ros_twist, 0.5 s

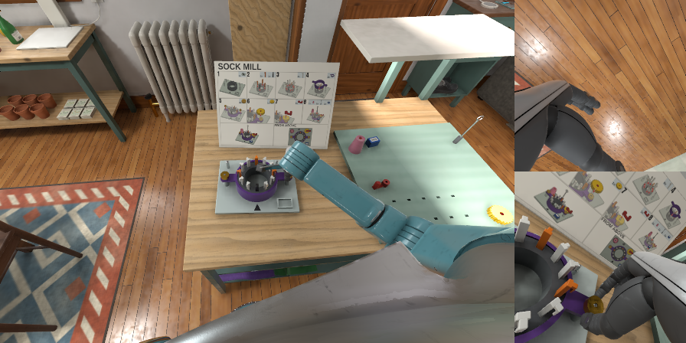R 461 -266 854, 1 0 -100, 83 -56 1, 15, tips 17 26 124, 15 67 125, 6 45 70. L -259 381 640, -95 20 -25, -27 -9 96, 96, tips 15 12 123, 21 -106 124, 4 -106 125. Base. Head -21 54. Camera 114 -26 1426, 55 -21 -81, -36 -93 0

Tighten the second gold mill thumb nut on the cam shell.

right_twist: {linear: {x: 0.000, y: 0.000, z: 0.000}, angular: {x: 0.00, y: 0.00, z: 0.00}}
right_gripper: {position: 0.004}
right_thumb: {thumb_x: -0.033, thumb_y: 0.021, thumb_z: 0.001}
right_index: {index_x: 0.030, index_y: -0.020, index_z: 0.001}
right_middle: {middle_x: 0.000, middle_y: 0.000, middle_z: 0.000}
left_twist: {linear: {x: 0.000, y: 0.000, z: 0.000}, angular: {x: 0.00, y: 0.00, z: 0.00}}
left_gripper: {position: 0.096}
left_thumb: {thumb_x: 0.000, thumb_y: 0.000, thumb_z: 0.000}
left_index: {index_x: 0.000, index_y: 0.000, index_z: 0.000}
left_middle: {middle_x: 0.000, middle_y: 0.000, middle_z: 0.000}
cmd_vel: {linear: {x: 0.000, y: 0.000}, angular: {z: 0.000}}
head: {pan: 0.00, tilt: 0.00}
